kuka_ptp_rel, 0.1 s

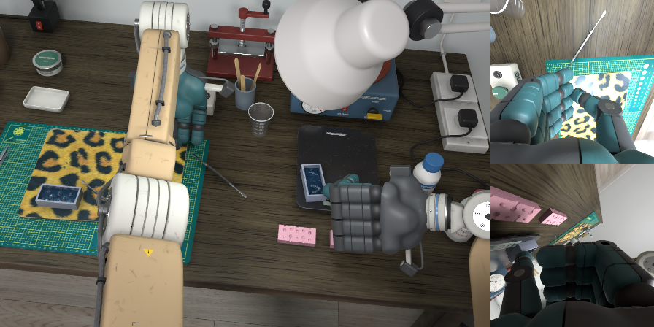R joints 35 5 98 67 -86 -105, 582 50 106, 17 91 -37, -77 36 52, 43, tips 0 -98 180, 43 -29 118, 14 -29 118, -14 -29 118, -43 -29 118. L joints 79 27 27 19 -105 -5, 736 336 80, -3 1 -100, -100 3 3, 0, tips 0 11 179, 43 -8 183, 14 -8 183, -14 -8 183, -43 -8 183. Torso joints 345. Camera 99 169 855, 60 2 -80, 9 -100 4

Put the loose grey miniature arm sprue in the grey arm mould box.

R: GRIP(44.2)
L: PTP_REL {A1 -0.46, A2 -0.80, A3 1.56, A4 0.04, A5 -0.94, A6 4.62}
